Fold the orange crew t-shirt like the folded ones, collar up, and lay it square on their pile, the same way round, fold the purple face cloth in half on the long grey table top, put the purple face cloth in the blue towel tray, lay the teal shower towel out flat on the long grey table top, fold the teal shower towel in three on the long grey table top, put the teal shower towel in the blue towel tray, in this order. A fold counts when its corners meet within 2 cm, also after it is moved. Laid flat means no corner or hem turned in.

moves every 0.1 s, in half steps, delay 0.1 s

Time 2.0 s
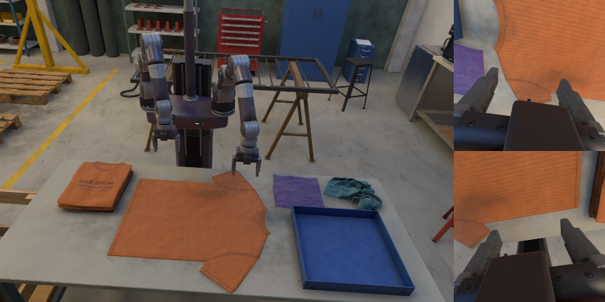C536 R438716542500600500400500504094e425600579 L531717507500600500400500503094e519612556

hold
hold
hold
hold
hold
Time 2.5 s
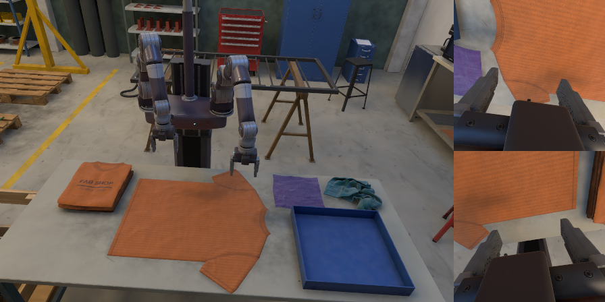C536 R438716542500600500400500504094e424600578 L531717507500600500400500503094e518612556

hold
hold
hold
hold
R496502503500496500500 L499502510500504500500
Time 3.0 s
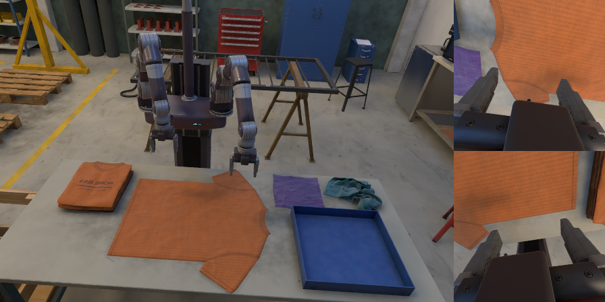C536 R438716542500600500400500504094e424600578 L531717507500600500400500503094e518612556

R491506505500492500496 L498506520500508500496
R485514506500486500500 L496514534500514500500
R481520510500480500497 L494522548500522500494
R476526511498474500500 L492528562500528500500
R472530513500470500496 L494532568500530500496
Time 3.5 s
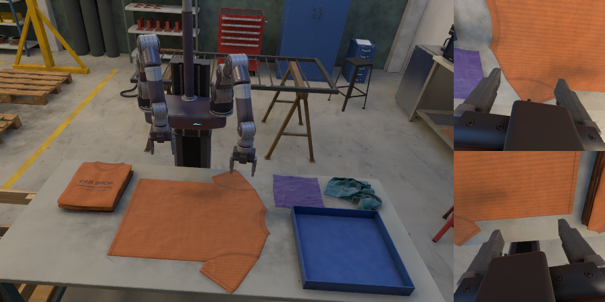C536 R434721544500600500401500488087e423602576 L530722516500600500402500520086e518610558

R470532512500468500500 L493532570500530500500
R470532512500468500496 L493534570500532500497
R472530513498468500500 L493534570500532500500
R472532515498468500496 L493534570500532500496
R470532514500468502500 L496532568500532498500
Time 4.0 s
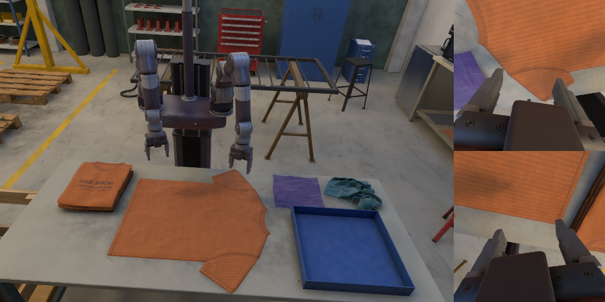C536 R427729546500600500408500462075e421605571 L529731533499600500411500545075e519610561

R470532514500470502497 L496532566500532498496
R470532512500470500500 L494532566500532500500
R470532512500468500496 L494534564500532500496
R470532512498468500500 L494534562500530500500
R470534514498468500496 L495532560500530500496e522526487
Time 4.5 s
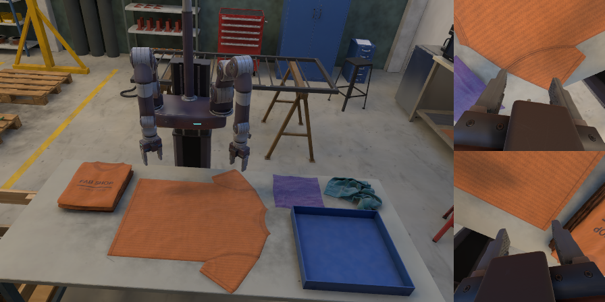C536 R420738550500600500423500436068e418611565 L527741550500600500428500570067e523614561

R470532514500468500500e480530483 L497532558500532500500e526530483
R470534512500468500496 L497532556500532500497
R470534512500468500500 L498532552500532500500
R470532514500470502496 L498532552500532498496
R468532514498470502500 L498534552500532498500
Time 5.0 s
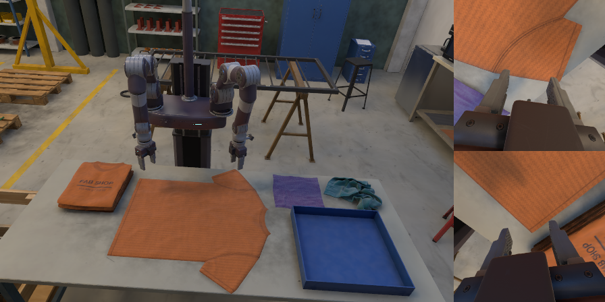C536 R411749554500600500448501414056e411622561 L527751566500600500455500589056e532625557

R468532514498468502496 L496532552500532500496
R468534514500468502500 L496532548500532500500
R470534514500468502496 L498532546500530498496
R468536514500468500500 L499532544500530498500
R468536514500470500497 L499530542500532500497
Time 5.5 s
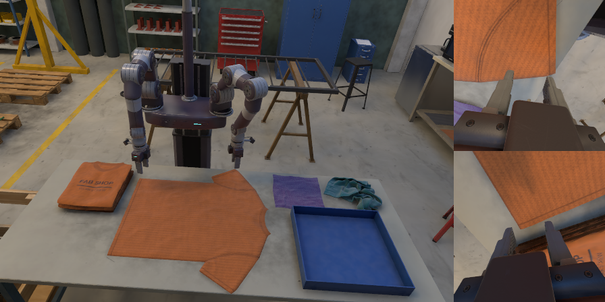C536 R404758557500600500474500404048e405630566 L526760578500600500480500598048e540636557

R470532514500472502500 L500528536500530500500
R474526513500476502500 L499524528500524500500
R482520512500484502500 L500516518500516498500
R489512507500490502500 L501508510500510498500
R494504501
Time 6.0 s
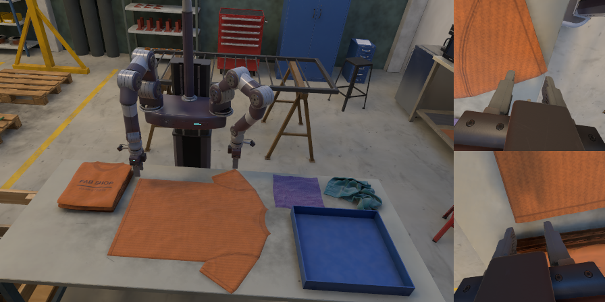C536 R398766560500600500495500400045e400639569 L526766585500600500503500600045e548648561

L500500502
L500498502500500500500
hold
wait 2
R500498504
L498498502
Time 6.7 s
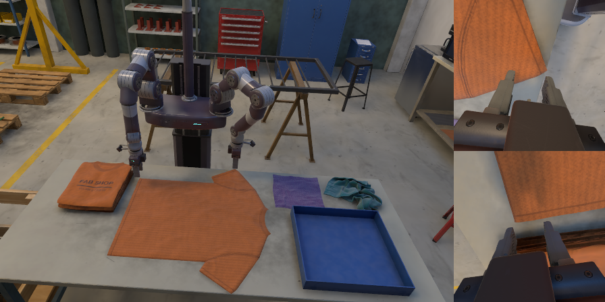C536 R397766560499600500496500400045e400640570 L527767585500600500504500600045e549648561

hold
hold
hold
R500504502 L500504502
R500512502 L500512502
R502522500 L502522502
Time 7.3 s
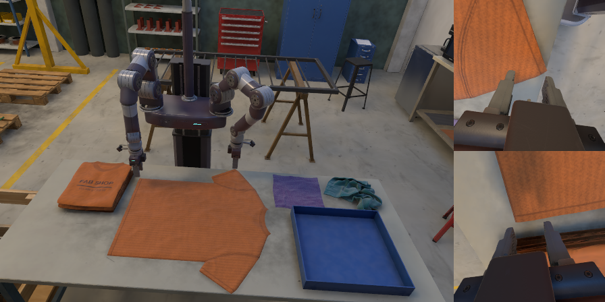C536 R397767561499600500496500400045e400640570 L526767585500600500504500600045e548649561

R504532500 L502532502
R506540503 L502540502
R506544503 L504544502
R506542501 L504542502
R506536501500500498500 L502534502
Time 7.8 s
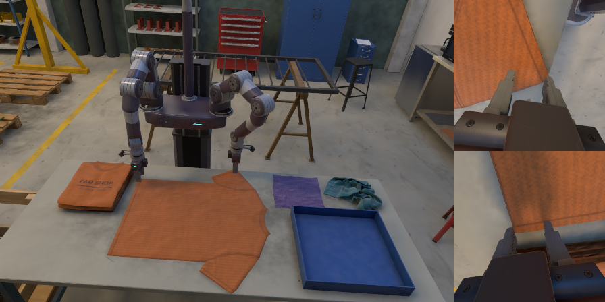C536 R399778561499600500496500400045e401652570 L527778586500600500504500600045e551661561

R504524500 L500524502
R502514500 L500514500
hold
R500500502498500500497 L500504502500500500497
R500500502498500500508 L500502502500500500496
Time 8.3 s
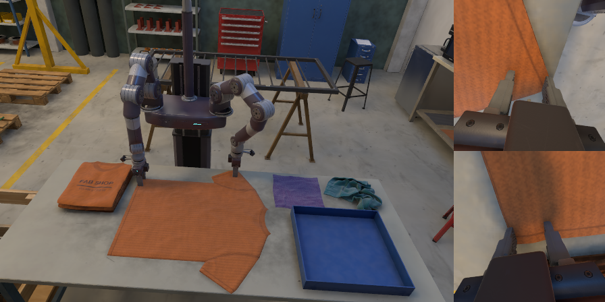C536 R400782561500600500496500400043e401656569 L528782586500600500504500600045e551665561

hold
hold
hold
hold
R500500498500500500492 L500502498498500500495
R500502496500500500490 L501502494498500500490
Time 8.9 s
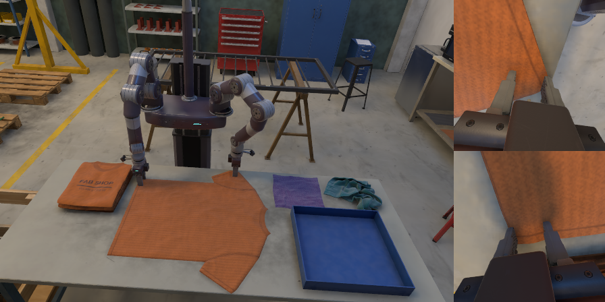C536 R400782561500600499496499400043e401656569 L528782586500600500504500600041e551665561

R499502496500500500495 L501502492
R499500494500500500490 L499504492500500500491
R499502492 L499502492
R499502494500500500495 L501502492500500500496
R499500494 L501504492
